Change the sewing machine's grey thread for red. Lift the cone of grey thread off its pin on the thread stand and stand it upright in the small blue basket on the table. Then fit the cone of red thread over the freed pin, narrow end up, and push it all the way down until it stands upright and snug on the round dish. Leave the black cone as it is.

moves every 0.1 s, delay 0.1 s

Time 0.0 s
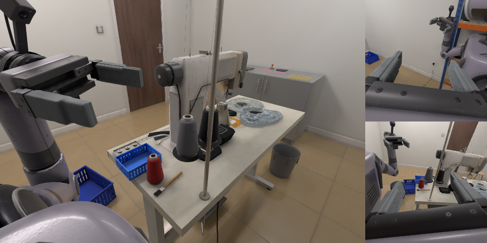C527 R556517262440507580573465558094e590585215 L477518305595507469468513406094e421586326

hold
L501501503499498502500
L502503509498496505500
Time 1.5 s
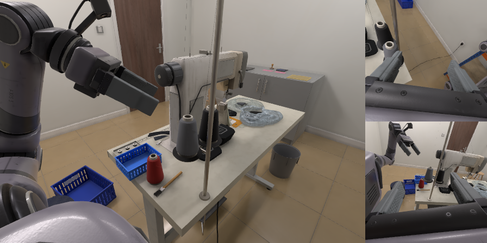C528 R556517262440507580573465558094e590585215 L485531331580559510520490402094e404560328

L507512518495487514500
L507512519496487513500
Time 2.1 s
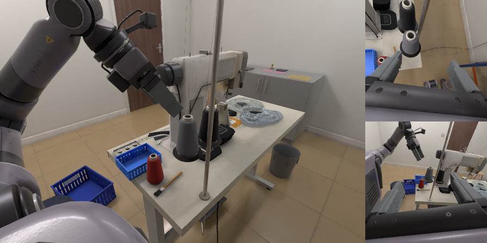C527 R556517262440507580573465558094e590585215 L489538342555580522547491412094e403541329

L510513521496487513500
L510513520497488513500
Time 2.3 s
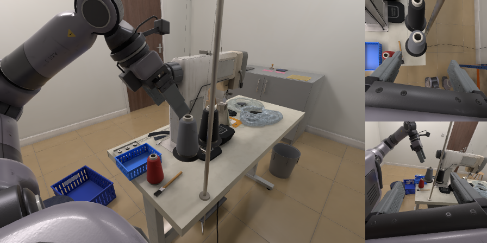C528 R556517262440507580573465558094e590585215 L492542348542588524558494419094e406528330

L509511518498490511500
L507508515498493508500
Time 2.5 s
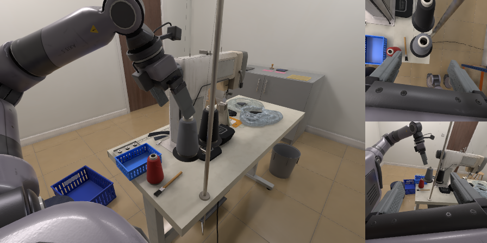C527 R556517262440507580573465558094e590585215 L494544352532591525565499424094e410520330

L505505510498495505500
L502502504
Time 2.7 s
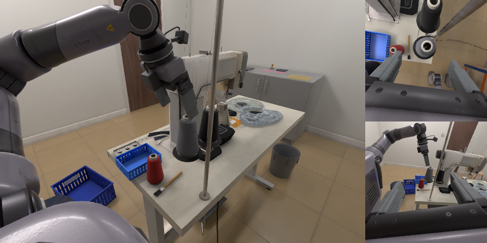C528 R556517262440507580573465558094e590585215 L496546354527593525568500426094e413516330

hold
hold
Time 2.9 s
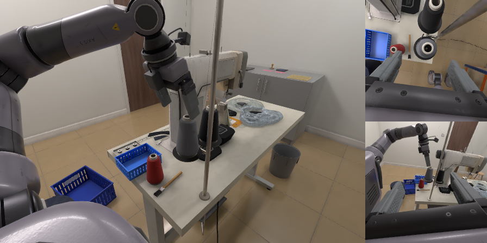C527 R556517262440507580573465558094e590585215 L496546354526593525568500427094e413516330

L501501500
L505508503500498500500
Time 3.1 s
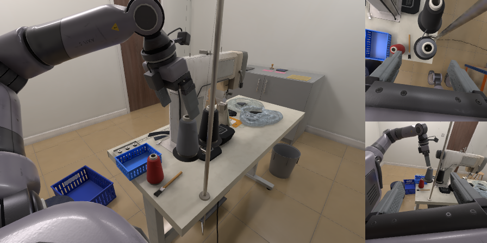C527 R556517262440507580573465558094e590585215 L496546354527593525568500427094e413516330

L508516507500496500500e506502505
L510525509500495500500
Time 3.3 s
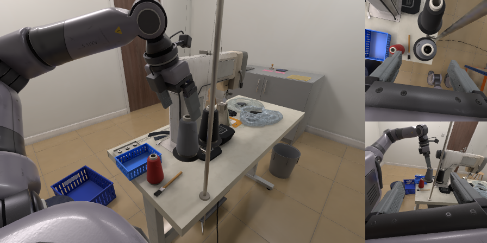C527 R556517262440507580573465558094e590585215 L497548355526593525569500428094e413516331

L510532509500496500500
L508531507
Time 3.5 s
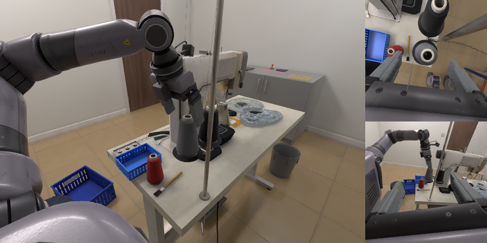C528 R556517262440507580573465558094e590585215 L500556358525593526572500431094e416517332

L505527505500499500500
L503521504
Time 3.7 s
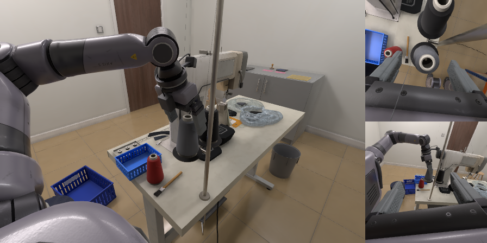C528 R556517262440507580573465558094e590585215 L501561358525593526573500431094e416517333

L502515503500500500460
L502508501500500500460
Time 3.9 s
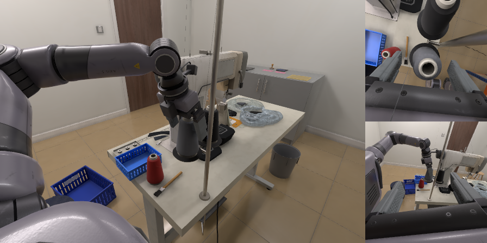C528 R556517262440507580573465558094e590585215 L501565359524593526573500432094e417518334

L501502500500500500460
L500500500500500500460
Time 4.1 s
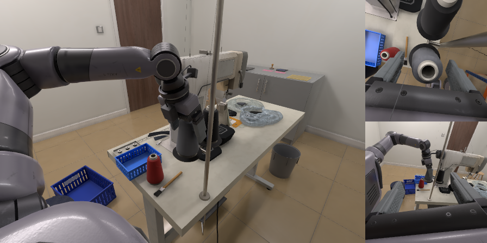C527 R556517262440507580573465558094e590585215 L502566359524593526573500432056e417518334

L500500500500500500484
hold
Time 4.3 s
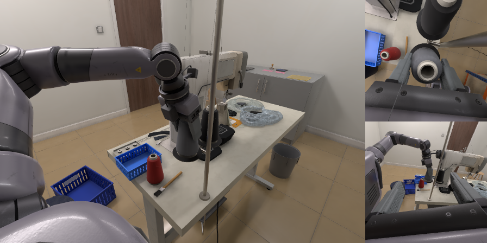C527 R556517262440507580573465558094e590585215 L502566359524593526573500432056e417518334

hold
hold
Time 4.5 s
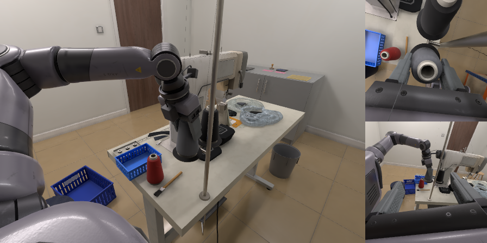C527 R556517262440507580573465558094e590585215 L502566359524593526573500432055e417518334

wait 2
L500488500
L500475500
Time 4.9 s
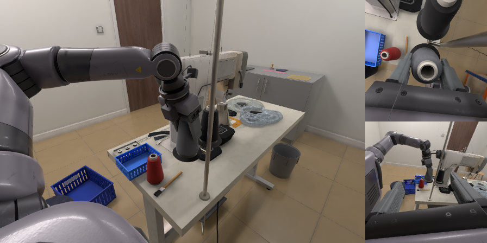C527 R556517262440507580573465558094e590585215 L502566359524593526573500432055e417518334

L500462500
L498456502e503487496
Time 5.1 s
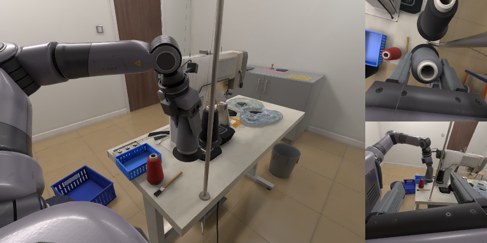C528 R556517262440507580573465558094e590585215 L502561359525593526573500432055e417516333

L493460508500499500500
L487470514500497500500
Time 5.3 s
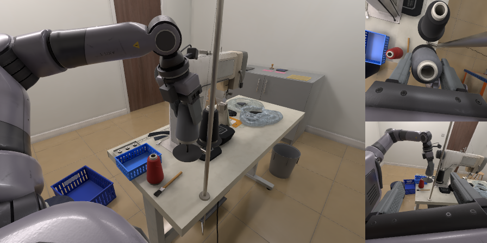C527 R556517262440507580573465558094e590585215 L501550360524593526573500432055e418513332

L479486523500496500500
L472501531500494500500
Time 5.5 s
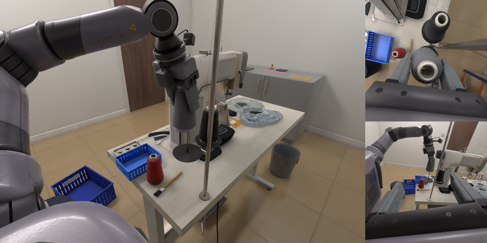C527 R556518262440507580573465558094e590585215 L499545363524593527574500433055e418512332

L467515536500493500500
L466524535500492500500
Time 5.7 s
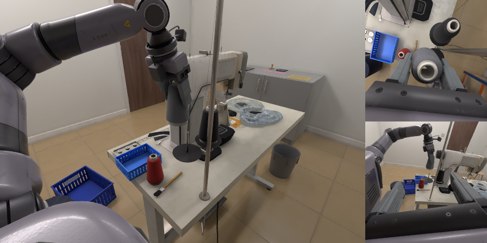C527 R556518262440507580573465558094e590585215 L493545369523593527577500436055e415515332

L467530534501492500500
L468533532501491501500
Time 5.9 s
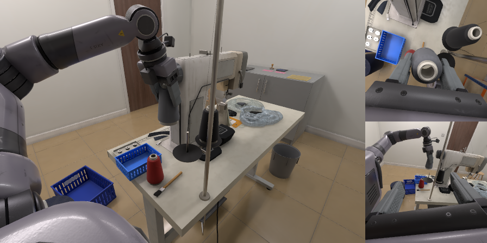C527 R556517262440507580573465558094e590585215 L484551379521593529581499442055e410524332

L469535529500490501500
L469538527500490500500
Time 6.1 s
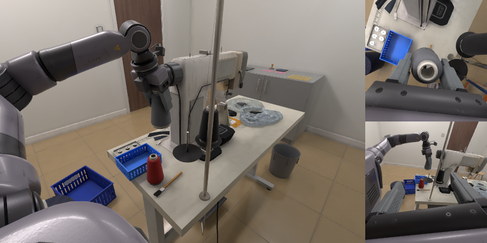C528 R556517262440507580573465558094e590585215 L477559386519593531585500448055e408529332

L470540525500489500500
L471541523500488501500
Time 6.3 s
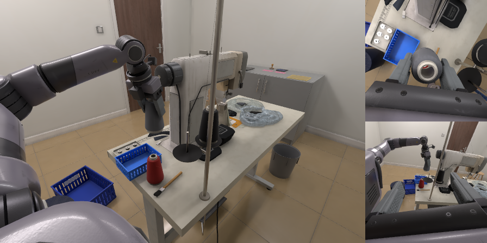C528 R556517262440507580573465558094e590585215 L471567392517593532589499454055e406536332

L472543519500488501500
L472544515500487500500
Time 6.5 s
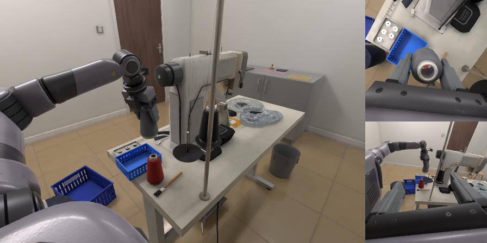C528 R556517262440507580573465558094e590585215 L464576397513594533593500463055e405541331

L473544511500487500500
L477541507500488500500e494521494
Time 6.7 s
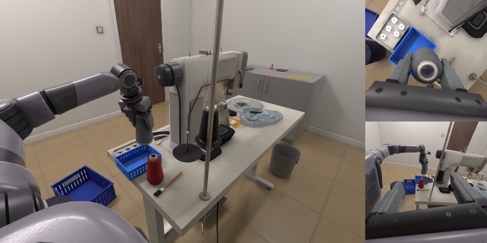C528 R556517262440507580573465558094e590585215 L458586400510594534596500472055e403547330

L482534504500491501500e495515494
L486525502501494501500e496511495
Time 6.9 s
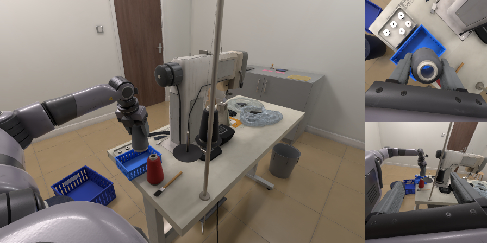C528 R556517262440507580573465558094e590585215 L455593401508594534598499479055e403549329

L493512501501497500500
L498503500
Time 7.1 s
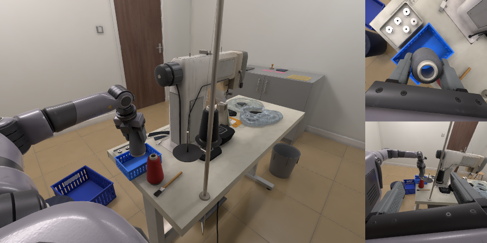C528 R556517262440507580573465558094e590585215 L452599402506593535599500484055e402552328

hold
hold
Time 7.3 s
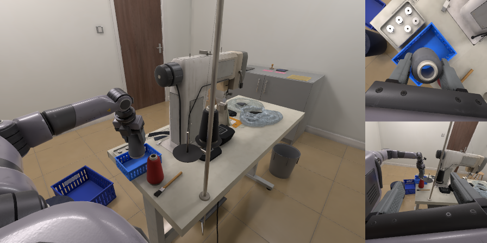C528 R556518262440507580573465558094e590585215 L451600402506593535599500484055e401552328

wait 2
L500510503
L500522506
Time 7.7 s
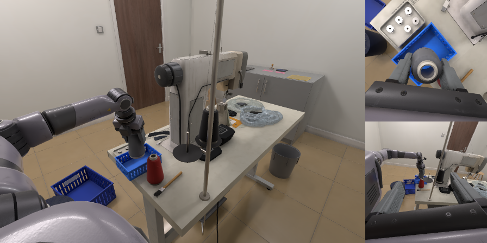C527 R556518262440507580573465558094e590585215 L451600402506593536599500484055e402551328

L499528505
L499528502
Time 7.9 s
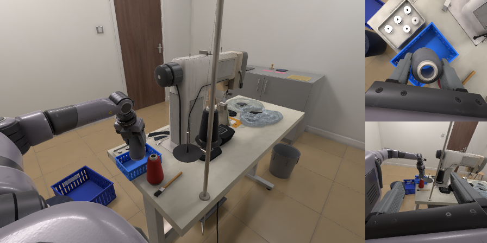C528 R556518262440507580573465558094e590585215 L451606404506593535599500484055e402549329

L499523501
L500516500501499500500
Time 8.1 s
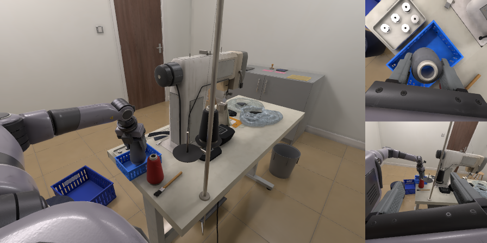C528 R556518262440507580573465558094e590585215 L451613404506594535599500484055e403547330

L500507500
L500503500500500500500
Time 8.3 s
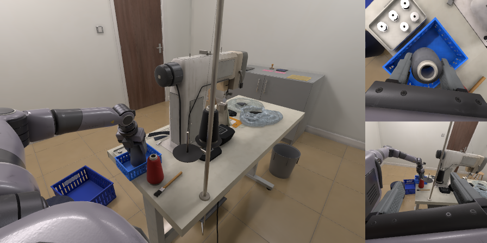C528 R556518262440507580573465558094e590585215 L451615404505593536599500485055e404546330

hold
hold
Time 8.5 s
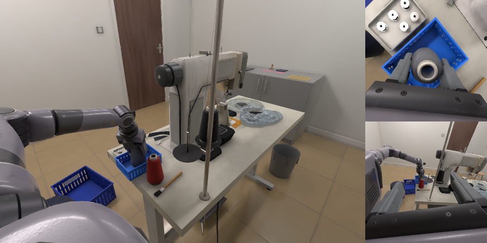C527 R556518262440507580573465558094e590585215 L451615404506593536599500485055e404545331

L500500500500500500500
hold
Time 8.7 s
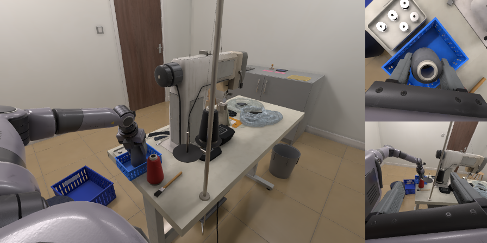C527 R556518262440507580573465558094e590585215 L451615404506593536599500485055e404545331

hold
hold
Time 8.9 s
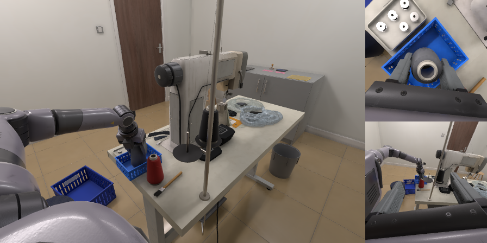C528 R556518262440507580573465558094e590585215 L451615404506593536599500485055e404546330

L500501500500500500524
hold
hold
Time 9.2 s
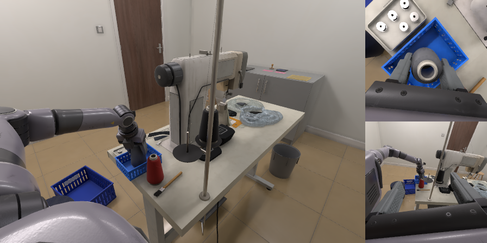C527 R556518262440507580573465558094e590585215 L451615404506593536599500485055e404546330

hold
L500499500
